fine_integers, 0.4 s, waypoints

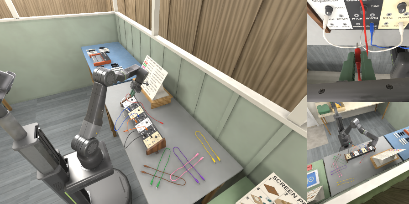R 493 324 208, -45 12 -88, 0 -99 -13, 10. Base. Camera 164 -660 1012, 37 66 -65, 88 -47 2
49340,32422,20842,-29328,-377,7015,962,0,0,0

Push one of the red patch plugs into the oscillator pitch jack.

47604,33814,14678,-30767,3,6186,47,12,7,-5
